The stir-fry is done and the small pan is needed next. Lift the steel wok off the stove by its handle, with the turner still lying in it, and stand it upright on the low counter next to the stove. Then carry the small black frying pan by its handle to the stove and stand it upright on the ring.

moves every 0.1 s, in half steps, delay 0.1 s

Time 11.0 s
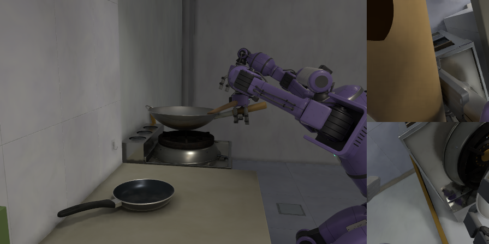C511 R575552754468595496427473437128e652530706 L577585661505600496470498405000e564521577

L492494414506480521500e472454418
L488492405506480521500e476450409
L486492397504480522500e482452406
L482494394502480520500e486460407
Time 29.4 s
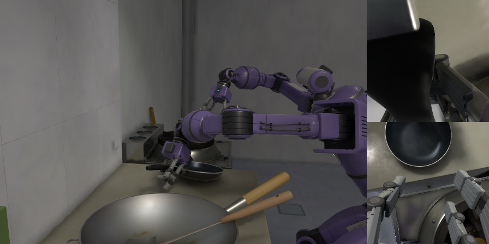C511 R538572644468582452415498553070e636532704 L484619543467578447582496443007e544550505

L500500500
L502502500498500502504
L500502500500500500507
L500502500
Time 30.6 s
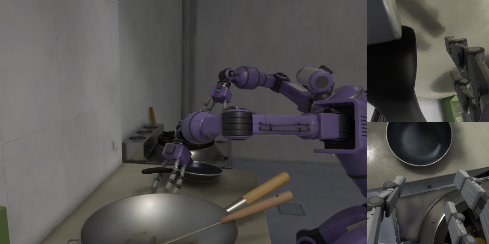C511 R538572644468582452415498553070e636532704 L484620543466577446582496443062e544551505

L500500500500500500540
L500498500500500500540
L500498500500500500540
L500498500502500500540
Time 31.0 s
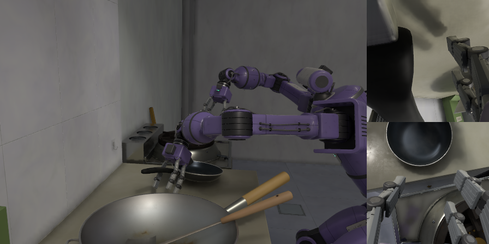C511 R538572644468582452415498553070e636532704 L484619543466577446582496443078e544551505

L500500500500500500540
L500502498498502502529
hold
L500500500
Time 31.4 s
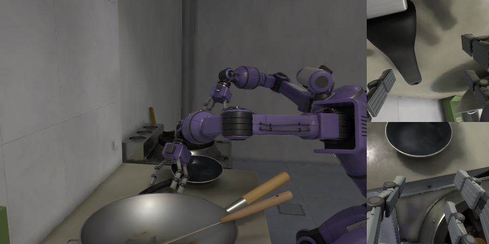C511 R538572644468582452415498553070e636532704 L484619543466577447582497443114e544551505

hold
hold
hold
hold
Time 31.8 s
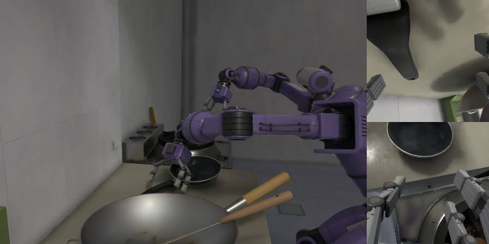C511 R538572644468582452415498553070e636532704 L484620543466577447582497443128e544551505

hold
hold
hold
hold
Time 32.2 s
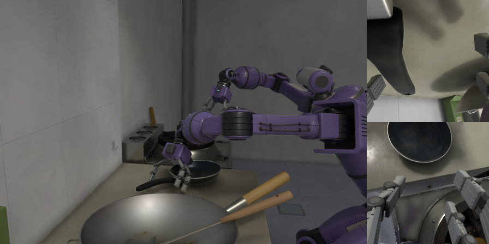C511 R538572644468582452415498553070e636532704 L484620543466577447582497443128e544551505

hold
hold
hold
hold
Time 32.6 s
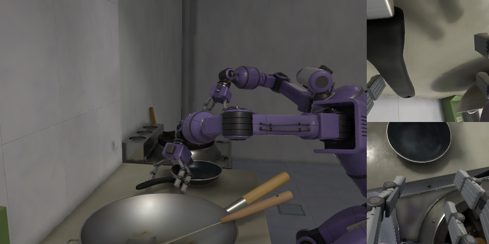C511 R538572644468582452415498553070e636532704 L484619543466577447582497443128e544551505

hold
hold
hold
hold
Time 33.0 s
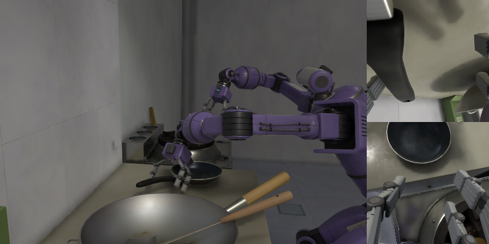C511 R538572644468582452415498553070e636532704 L484619543466577447582497443128e544551505

hold
hold
hold
R494504489 L503488504e500490502
R485506476500502500500 L506474509e501480504
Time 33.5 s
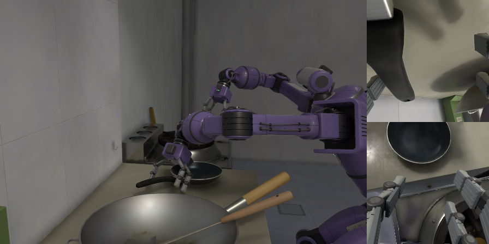C511 R538572644468582452415498553070e635532703 L484619543466577446582497443128e544550505

R474510458500504500500 L511452516
R464514440500504500500 L516434519500500498500
R455516425502506500500 L519418503505504495500
R450518418502508500500 L522416475508508490500
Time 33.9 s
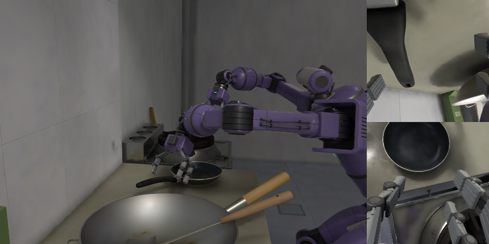C511 R531574633467582453417498555070e624533700 L487607547466578447582497442128e545543503

R449518414500508500500 L522428443514512487500e536458420
R449518414500508502500 L522440423515514485500e548464401
R447518414500508502500 L521444417517514484500e555472402
R447518414500508500500 L521446417517516484500e558478409
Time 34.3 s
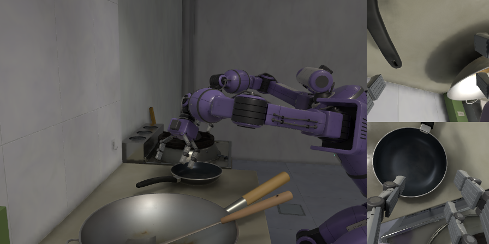C511 R520579614465583456420498560070e607532690 L492591534469586459575496434128e555535484

R447520416500508500500 L521446417517516484500e561480417
R447518416500508502500 L521444417517514482500
R447520416500508502500e436498433 L521446417517514482500
R447522416500508502500e439496428 L519446417517516484500
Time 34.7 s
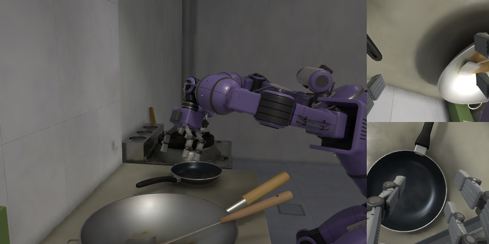C511 R508583595463583458423498564070e591532676 L496579515476594475566497425128e569532467

R448526418500506502500 L518450423516514487500
R450532420500506500500 L518456433514512487500
R453544424500506500500 L511470453508508490500
R454550427 L507482472505504495500
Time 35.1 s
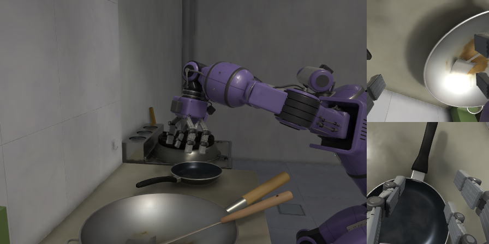C511 R497589577462583460426498568070e579535659 L500569499484598489557500418128e577531459

R459552437 L504492489502502498500
R466548450500502502500
R477538466 L500500500
R484524483
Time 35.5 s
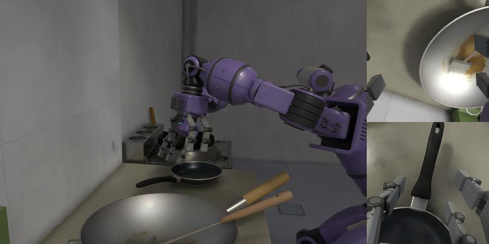C511 R489600563461583461427498568070e572542646 L501567497485598491556500417128e578531459

R493510495
hold
R500500500
hold
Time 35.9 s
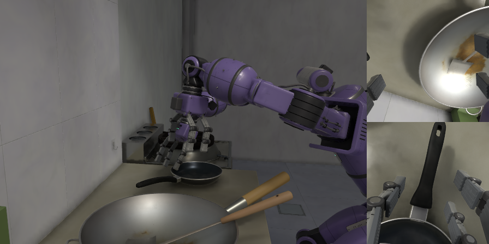C511 R488602562460583461427497569070e572543645 L501567497485598490556500417128e578531459

R498502500500500500490
R495508497
R493516493
R487530486
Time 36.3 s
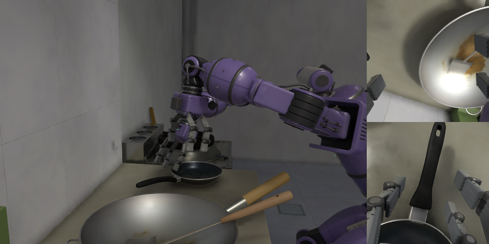C511 R487604561460583461427497569069e571544644 L501567497485598490556500417128e578531459

R480540481
R480540481e493520473
R483532485
R487528486
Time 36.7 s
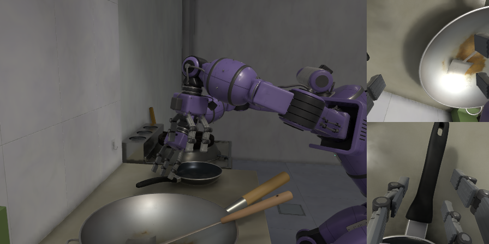C511 R483612557461583461427498569060e569549638 L501567497485598490556500417128e578531459

R487528486
R488524490
R490516492
R497508494
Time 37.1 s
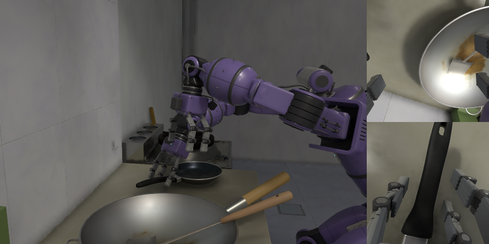C511 R480618555460583461427498569060e568553633 L501567497485598490556500417128e578531459

R500504498
hold
R500500502500500500460
R500500500500500500460
R500500500500500500460
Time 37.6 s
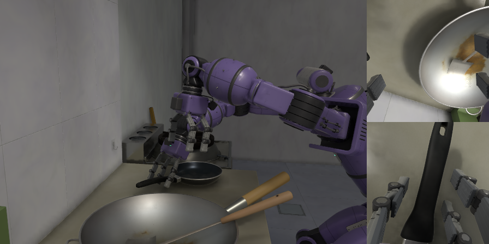C511 R481618555460583461427497569060e568553633 L501567497485598490556500417128e578531459

hold
R500500500500500500460
R500500500500500500460
hold
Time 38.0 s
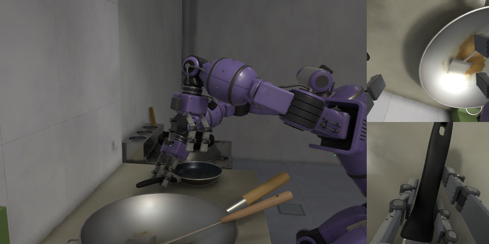C511 R480618554460583461427497568029e568553633 L501567497485598490556500417128e578531459

hold
hold
R500500500498500500500
hold
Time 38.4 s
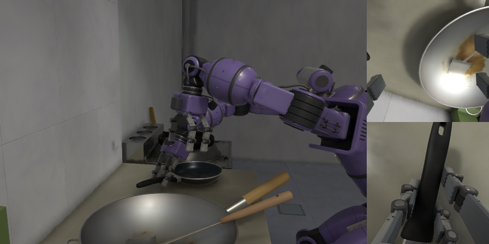C511 R481618554460583462428497569028e568553633 L501567497485598490556500417128e578531459

hold
R500492500
R502480500
R504460501
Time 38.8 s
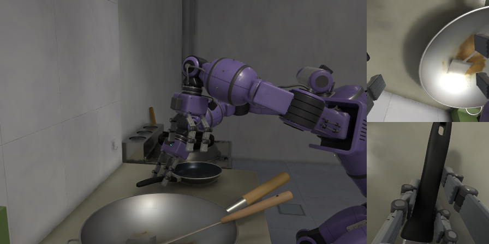C511 R481616554459582460428497569028e568552634 L501567497485598490556500417128e578531459

R506444499
R507436497
R508440498
R506456501
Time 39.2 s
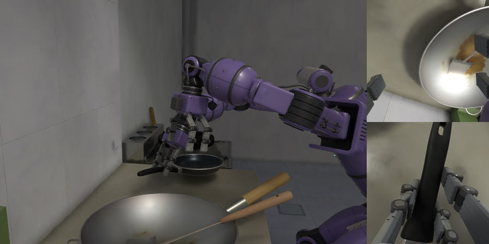C511 R482604554459582460428497569028e569545636 L501567497485598490556500417128e578531459

R504474499
R502488498
R502494500504500497500
hold
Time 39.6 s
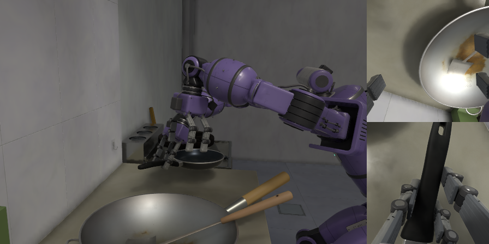C511 R482600554459582460428497569028e569544636 L501567497485598490556500417128e578531459

R502498502503500495500
hold
hold
R501494506504498497500
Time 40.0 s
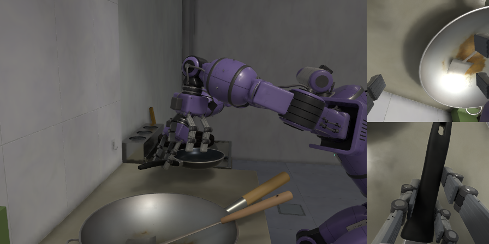C511 R482600554460583461428498569028e569544635 L501567497485598490556500417128e578531459

R503488514
R507476527502496498500
R511466539502492498500
R515456556504488497500
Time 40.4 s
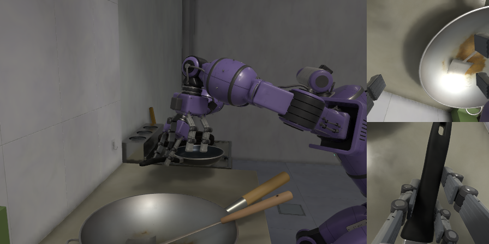C511 R484596559462583459425498566028e571542640 L501567497485598490556500417128e578531459

R517452568504484497500
R519454580502482498500
R521460590502480498500
R525468597502478498500e531494565
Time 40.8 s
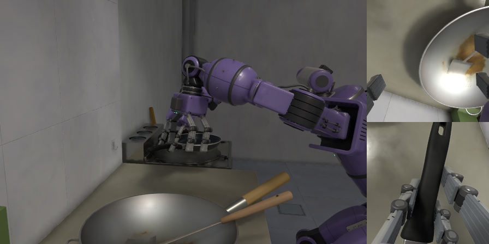C511 R488586576467583455417497555028e576540654 L501567497485598490556500417128e578531459

R525480599504478497500e534500563
R525490601504476497500e531508555
R523496601504476497500e532514551
R524500603504476497500e531512545
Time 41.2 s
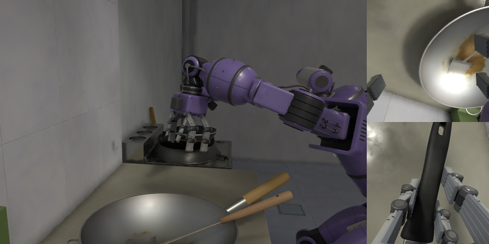C511 R493583599475583450408496539028e583542668 L501567497485598490556500417128e578531459

R525502601503476495500e528510537
R523498601504476497500e524506532 Le500500500
R525498601504476497500e521508524
R524492601504478499500e518502519
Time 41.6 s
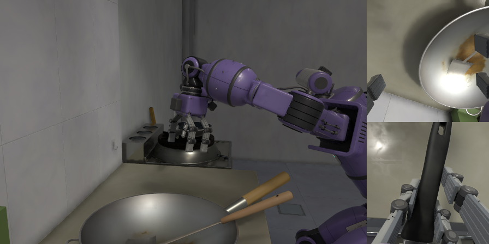C511 R498583621486582445402496520028e588544676 L501567497485598490556501417128e578531459

R525506601506478497500e515502513 L502504500
R520502594504478497500e510498510 Le500496498
R520506584506480497500e506502501
R516516562506486499500e503504504 Le500494498
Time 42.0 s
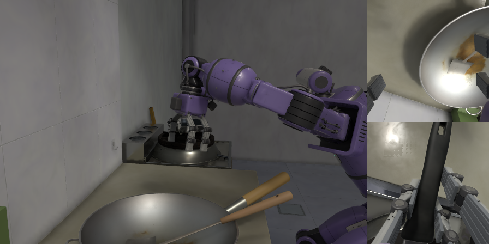C511 R504584642495583444400496503028e590546679 L501567497485598490556500417128e578532459

R510532541506492499500e505512503
R501524518e503506504 Le502492498
R501524506e504508501
R498504500e504498499
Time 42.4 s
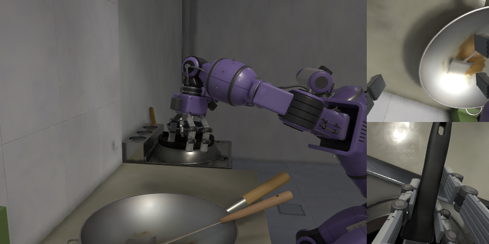C511 R505589647497583444400496499028e590548679 L501567497485598490556500417128e578531459

Re502500500
R500496500504500501500
R500500500
hold
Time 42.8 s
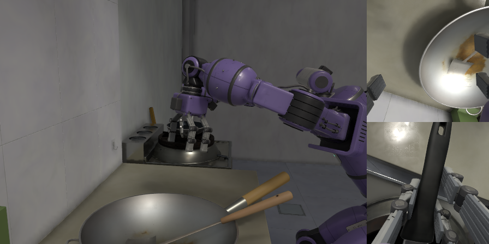C511 R505590647497583445400496500028e591549680 L501567497485598490556500417128e578531459

R500504500
R500512500504500501500
R500522500
R502528502
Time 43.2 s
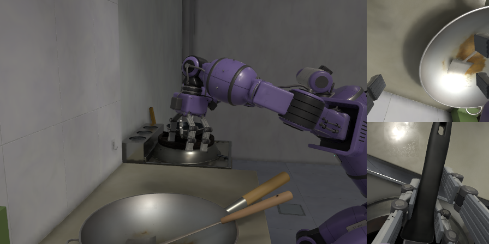C511 R505593647497584445400496499028e591550680 L501567497485598490556500417128e578531459

R502526502
R500518502
R500514500504500501500
R500512500
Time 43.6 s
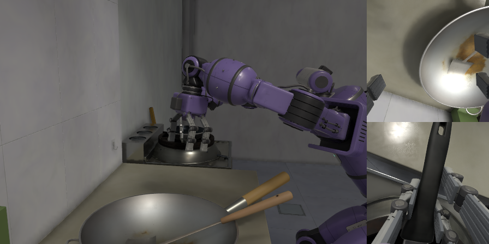C511 R505598647497583445400495499028e592553681 L501567497485598490556500417128e578531459

hold
hold
hold
R500500500498500500528
hold
